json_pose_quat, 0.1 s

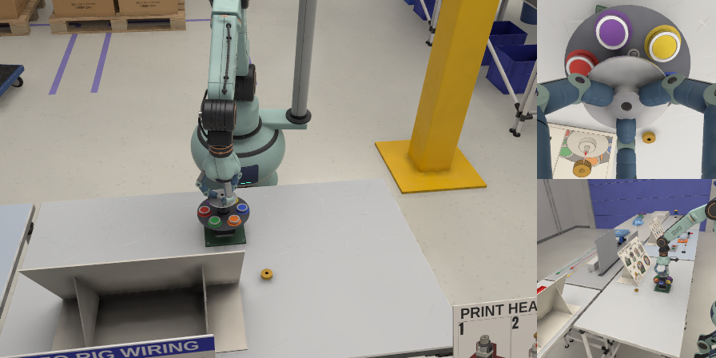R 409 -22 120, 0 0 -100, 16 99 0, 24, tips 0 -21 131, 18 10 131, -17 9 131. Base. Camera 1454 64 990, -79 2 -61, 1 100 2
{"arm": {"position": [0.409, -0.022, 0.120], "rotation": [0.002, 0.078, 0.997, -0.001], "gripper": 0.024, "thumb": [0.000, -0.021, 0.131], "index": [0.018, 0.010, 0.131], "middle": [-0.017, 0.009, 0.131]}, "base": [0.000, 0.000, 0.000]}

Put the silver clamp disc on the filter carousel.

{"arm": {"position": [0.410, -0.021, 0.118], "rotation": [0.001, 0.078, 0.997, -0.002], "gripper": 0.009, "thumb": [0.000, -0.016, 0.129], "index": [0.009, 0.005, 0.126], "middle": [-0.009, 0.006, 0.127]}}
